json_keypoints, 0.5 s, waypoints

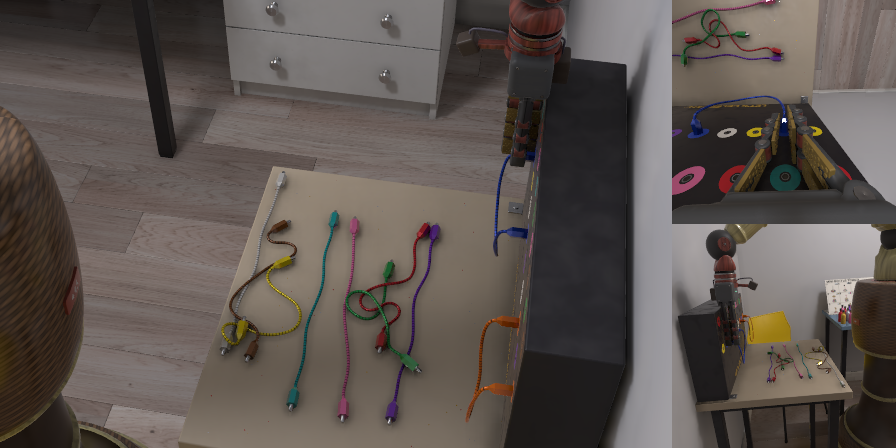R 769 239 938, 2 0 -100, 10 99 1, 12. Camera 603 -798 1878, -5 68 -73, 100 7 -1
{"arm": {"points": [767.1, 238.4, 1058.1, 767.7, 223.0, 938.0, 770.9, 254.9, 938.2]}}

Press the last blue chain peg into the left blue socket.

{"arm": {"points": [766.4, 238.5, 1059.0, 768.2, 228.7, 939.0, 770.2, 248.8, 939.1]}}
